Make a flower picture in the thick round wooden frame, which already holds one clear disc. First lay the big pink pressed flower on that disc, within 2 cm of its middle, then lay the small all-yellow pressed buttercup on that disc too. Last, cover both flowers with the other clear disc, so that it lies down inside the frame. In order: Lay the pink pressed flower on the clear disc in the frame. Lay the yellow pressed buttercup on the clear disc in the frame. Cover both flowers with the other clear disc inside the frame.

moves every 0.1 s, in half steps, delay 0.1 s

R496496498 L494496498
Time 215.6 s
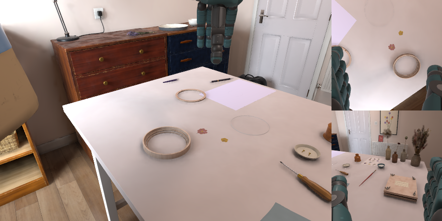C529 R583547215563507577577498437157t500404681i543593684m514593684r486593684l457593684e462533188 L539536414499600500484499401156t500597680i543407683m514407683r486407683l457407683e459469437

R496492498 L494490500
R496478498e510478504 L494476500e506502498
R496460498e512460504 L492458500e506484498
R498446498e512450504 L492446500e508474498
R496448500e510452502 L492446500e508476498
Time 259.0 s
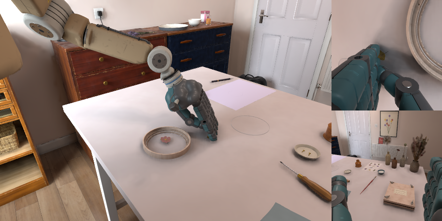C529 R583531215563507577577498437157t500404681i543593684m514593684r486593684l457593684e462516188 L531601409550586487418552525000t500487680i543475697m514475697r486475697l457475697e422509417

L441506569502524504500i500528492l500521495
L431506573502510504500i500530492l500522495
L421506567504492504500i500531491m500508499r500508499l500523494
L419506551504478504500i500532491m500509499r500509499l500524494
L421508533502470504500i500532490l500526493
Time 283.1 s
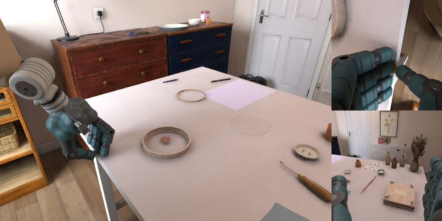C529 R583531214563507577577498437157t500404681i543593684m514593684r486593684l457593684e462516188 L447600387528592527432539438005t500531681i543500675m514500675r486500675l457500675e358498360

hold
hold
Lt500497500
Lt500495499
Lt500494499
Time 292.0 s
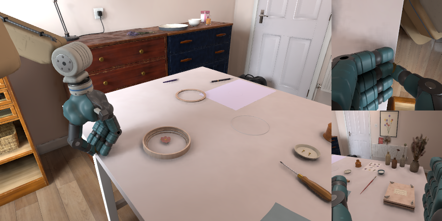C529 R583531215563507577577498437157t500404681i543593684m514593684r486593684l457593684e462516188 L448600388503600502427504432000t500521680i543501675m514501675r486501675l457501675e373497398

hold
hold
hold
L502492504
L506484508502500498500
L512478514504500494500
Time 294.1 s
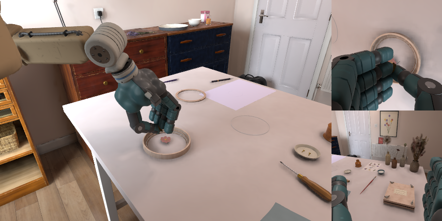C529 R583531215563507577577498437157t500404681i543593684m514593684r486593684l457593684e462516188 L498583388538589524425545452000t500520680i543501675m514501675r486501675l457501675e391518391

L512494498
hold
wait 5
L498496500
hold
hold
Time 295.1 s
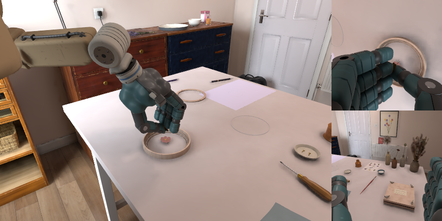C529 R583531215563507577577498437157t500404681i543593684m514593684r486593684l457593684e462516188 L500582388540588525425547453000t500520680i543501675m514501675r486501675l457501675e393521389

L498498500
L500500500500502500500
L504508502498502502500
L510520506496500506500
L516532510494500510500
L520538514494500512500
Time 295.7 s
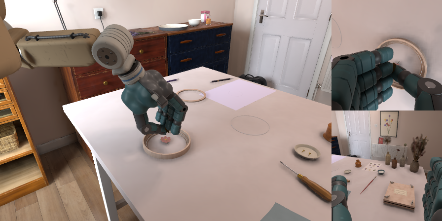C529 R583531215563507577577498437157t500404681i543593684m514593684r486593684l457593684e462516188 L501584388538589524424545453000t500520680i543501675m514501675r486501675l457501675e396521391

L514536510494500508500
L508530506496500504500
L500522502498500502500
L498516500
hold
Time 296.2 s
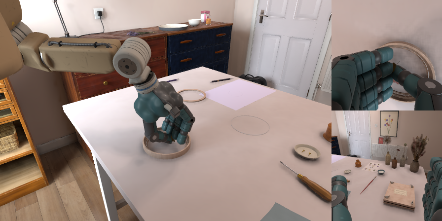C529 R583531215563507577577498437157t500404681i543593684m514593684r486593684l457593684e462516188 L505594390532593520421538452000t500520680i543501675m514501675r486501675l457501675e403523394

L498500500
hold
hold
Lt500499500i500485506m500485506r500485506l500485506
Lt500499500
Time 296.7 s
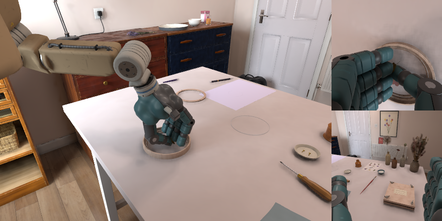C529 R583531215563507577577498437157t500404681i543593684m514593684r486593684l457593684e462516188 L505595390532593520421538452000t500520680i543501675m514501675r486501675l457501675e403524393

Lt500501500i500484506m500484506r500484506l500484506
Lt500501500i500487503m500487503r500487503l500487503
Li500488502m500488502r500488502l500488502
Li500488501m500488501r500488501l500488501
Li500488501m500488501r500488501l500488501
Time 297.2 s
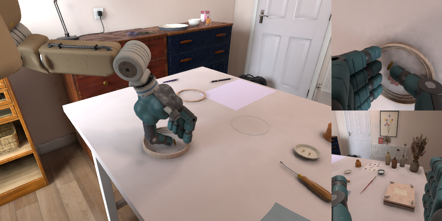C529 R583531215563507577577498437157t500404681i543593684m514593684r486593684l457593684e462516188 L505595390532593520421538452016t500520680i543477683m514477683r486477683l457477683e403524393

Li500488501m500488501r500488501l500488501
Li500490500m500490500r500490500l500490500
hold
Li500497500m500497500r500497500l500497500
hold
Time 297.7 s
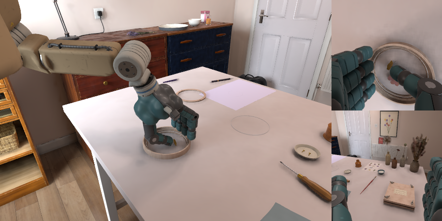C529 R583531215563507577577498437157t500404681i543593684m514593684r486593684l457593684e462516188 L505595390532593520421538452031t500520680i543463683m514463683r486463683l457463683e403524393

hold
hold
L492496500
L486496502
L482492504
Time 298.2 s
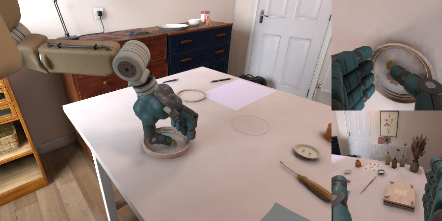C529 R583531215563507577577498437157t500404681i543593684m514593684r486593684l457593684e462516188 L504595390532593520421538452032t500520680i543462684m514462684r486462684l457462684e403523393

L482484504
L484472502
L486462502
L490452500
L492448500
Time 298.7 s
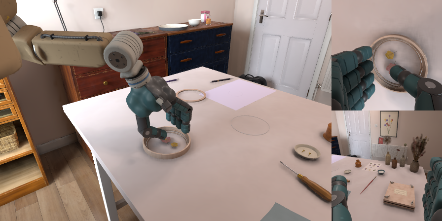C529 R583531215563507577577498437157t500404681i543593684m514593684r486593684l457593684e462516188 L501589391532593520421538451032t500520680i543462684m514462684r486462684l457462684e400519397

L494454500
L494464502
L496480502
L498492500
hold
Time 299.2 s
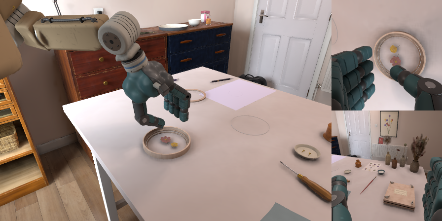C529 R583531215563507577577498437157t500404681i543593684m514593684r486593684l457593684e462516188 L500580391532593520421538451032t500520680i543462684m514462684r486462684l457462684e401513406

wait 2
Lt500499500
Lt500494502i500504503m500504503r500504503l500504503
Lt500468499i500508508m500508508r500508508l500508508
Lt500445490i500518511m500518511r500518511l500518511
Lt500438480i500519508m500519508r500519508l500519508
Lt500454480i500516504m500516504r500516504l500516504
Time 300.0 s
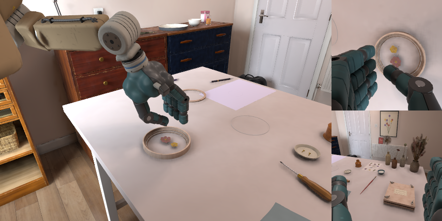C529 R583531215563507577577498437157t500404681i543593684m514593684r486593684l457593684e462516188 L500580391532593520421538451003t500499682i543470692m514470692r486470692l457470692e401513406

Lt500468481m500512500r500512500
Lm500513499r500513499
Lt500472480m500506500r500506500
L500496500i500513498m500507499r500507499l500513498
L516498506500502500500t500472479i500514498m500508499r500508499l500514498
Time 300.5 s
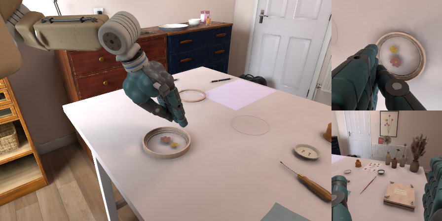C529 R583531215563507577577498437157t500404681i543593684m514593684r486593684l457593684e462516188 L500580391532593520421538451000t500483683i543471698m514471698r486471698l457471698e401513406

L536500513500506498500t500473479m500507499r500507499
L558500523502510498500t500473478m500504500r500504500
L577500529502512498500m500507499r500507499
L589500532502514496500t500474479m500508499r500508499
L593500534502514494500t500476481m500515498r500515498
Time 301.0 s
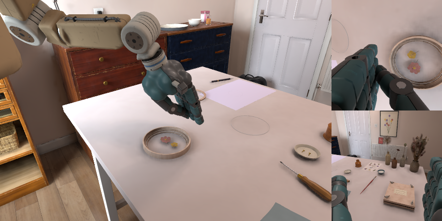C529 R583531215563507577577498437157t500404681i543593684m514593684r486593684l457593684e462516188 L515581397535592518418539458000t500484681i543471697m514471697r486471697l457472697e412513412

L593500534502514496500t500475479m500509499r500509499
L593500532502514496500m500507499r500507499
L593506532502514494500t500471476m500510499r500510499
L591514532502514494500t500475479
L589520532502514496500t500475479
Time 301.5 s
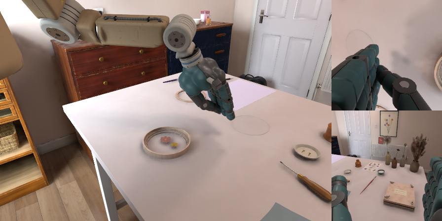C529 R583531215563507577577498437157t500404681i543593684m514593684r486593684l457593684e462517188 L541583406540591514415542470000t500485681i543474697m514474697r486474697l457474697e432513415

L589522532502514496500m500509499r500509499
L585520530502512496500t500474478
L578518527502512496500m500508499r500508499
L566520523502510496500
L554522519502508496500
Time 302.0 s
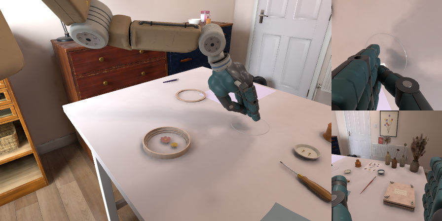C529 R583531215563507577577498437157t500404681i543593684m514593684r486593684l457593684e461517188 L565590415543590509412544481000t500488680i543476697m514476697r486476697l457476697e453516410

L534530511t500472479
L516534502
L502532498
L498522498
L498510500
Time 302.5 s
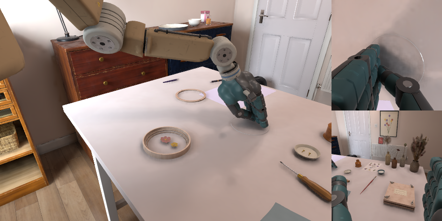C529 R583531215563507577577498437157t500404681i543593684m514593684r486593684l457593684e461517188 L572599417544589508412545483000t500488680i543476697m514476697r486476697l457476697e463518404

Li500506499l500510498
L496500498i500507499l500512498
Li500509499l500513497
Li500510498l500515497
L496502498i500512498l500516497
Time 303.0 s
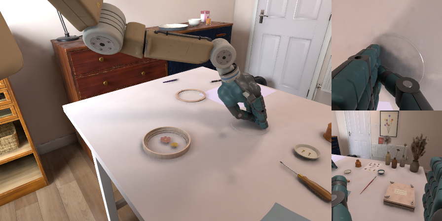C529 R583531215563507577577498437157t500404681i543593684m514593684r486593684l457593684e461517188 L573600417545589509413546483000t500488680i543476697m514476697r486476697l457476697e463519403

L496504498i500513498l500517496
L496506498i500514497l500519496
L496508498t500472479i500516497l500520495
Li500517496l500521495
Li500518496l500522494
Li500520495m500507499r500507499l500523494
Li500522495m500508499r500508499l500524493
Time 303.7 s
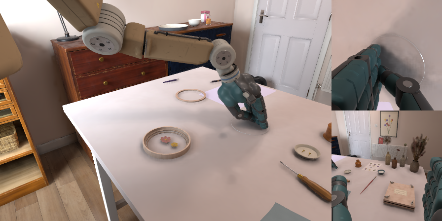C529 R583531215563507577577498437157t500404681i543593684m514593684r486593684l457593684e462517188 L573600417546588509413547484000t500488680i543477697m514477697r486477697l457477697e463519403

L492508498i500524494m500509499r500509499l500525493
L486508488498502504500i500525493m500504499r500504499l500525493
L480506478498504504500i500526493l500526493
L469506465500504504500i500528492l500528492
L461508455500506502500i500529492l500529492
L453506441498508502500i500530491l500530491
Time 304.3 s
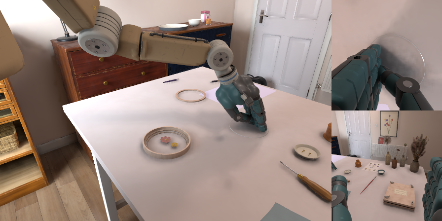C529 R583531215563507577577498437157t500404681i543593684m514593684r486593684l457593684e462517188 L570600412546588508413547486000t500488680i543478697m514477697r486477697l457478697e460520403

L445506433498510504500i500531491l500531491
L443506427500512504500i500532490l500532490
L441506423500512504500i500534490l500534490
L441506421498512504500i500535489l500535489
L441506421498512504500i500535488l500535488
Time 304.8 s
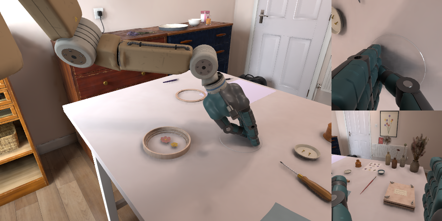C529 R583531215563507577577498437157t500404681i543593684m514593684r486593684l457593684e462517188 L557599394547588504412547495000t500489681i543478697m514478697r486478697l457479697e446526399

L441506423498512504500i500536488l500536488
L439506423500512504500i500537488m500503499r500503499l500537488
L437506425500512504500i500537487m500504499r500504499l500537487
L433506429500512504500i500538486m500506499r500506499l500538487
L427506437498514504500i500537487m500503500r500503500l500537487
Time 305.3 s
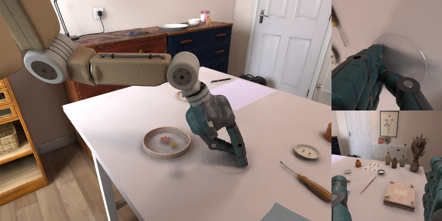C529 R583531215563507577577498437157t500404681i543593684m514593684r486593684l457593684e462517188 L543599374547588499412547505000t500489681i543480696m514480696r486480696l457480696e432532389

L419508447498518504500m500502500r500502500
L415508454500518504500i500538487
L413508454500518504500i500539486m500504500r500504500l500539486
L413508454500518506500i500540486l500540486
L411508458500516506500i500541485l500541486
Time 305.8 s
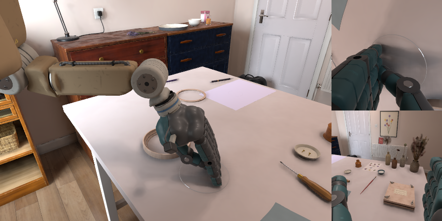C529 R583531215563507577577498437157t500404681i543593684m514593684r486593684l457593684e462516188 L523599359547588491414547518000t500489681i543480696m514480696r486480696l457480696e413534377

L407510470500514504500i500543484m500506499r500506499l500542484
L404510484500510504500i500543484l500543484
L400510500500506506500i500544483l500544483
L400510510500504506500i500544483l500544483
L408510514500504504500i500545483
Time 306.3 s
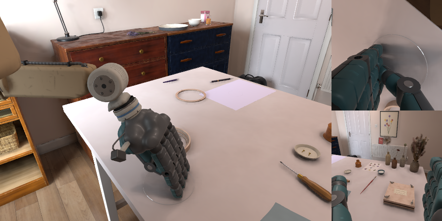C529 R582531214563507577577498437157t500404681i543593684m514593684r486593684l457593684e462516188 L500599353545588487416547526000t500490681i543481696m514481696r486481696l457481696e391528365

L418510513i500545482l500545482
L432510511i500546482
L442510509502502506500l500546482
L454510509i500547481
L464510507m500505499r500505499l500547481
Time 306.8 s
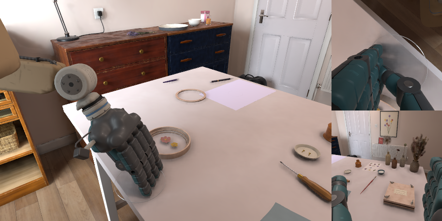C529 R583531214563507577577498437157t500404681i543593684m514593684r486593684l457593684e462516188 L484599355545588486416547527000t500490681i543481696m514481696r486481696l457482696e375518363

L476510506i500548481l500548481
L484510504i500549480l500548480
Ll500549480
Li500550479
Ll500550479
L486510502t500469478i500551479
L484510498i500551478l500551479
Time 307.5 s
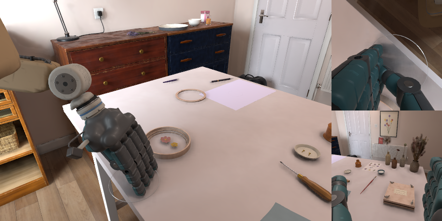C529 R583531215563507577577498437157t500404681i543593684m514593684r486593684l457593684e462516188 L481599356545588486416547527000t500491681i543482696m514482696r486482696l457482696e373515362

L482510494i500552478l500551478
L480510492l500552478
L480508490i500553477
L482508490m500505499r500505499l500553477
L486508492
